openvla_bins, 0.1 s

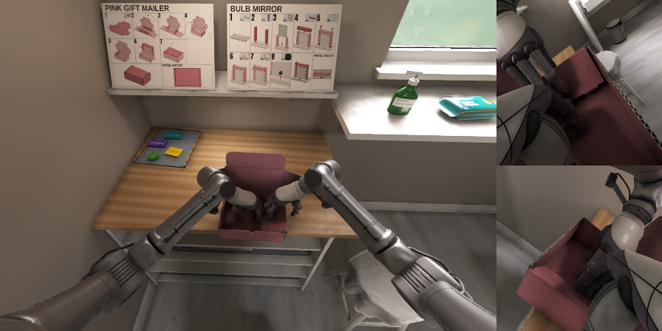R 125 177 787, 0 71 70, -100 -1 1, 60, tips 12 13 134, 25 89 135, 6 90 136, -11 90 131. L -5 197 814, 0 71 70, -100 4 -3, 46, tips 13 -19 134, 25 -80 135, 6 -81 135, -11 -81 132. Base. Head 2 45. Camera 1492, 0 -71 -70

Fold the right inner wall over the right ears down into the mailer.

128 128 128 128 128 128 112 129 137 129 128 128 128 128 128 128 127 128 130 128 128 128 128 128 128 144 128 127 129 128 127 128 128 128 128 128 128 128 128 128 128 128 128
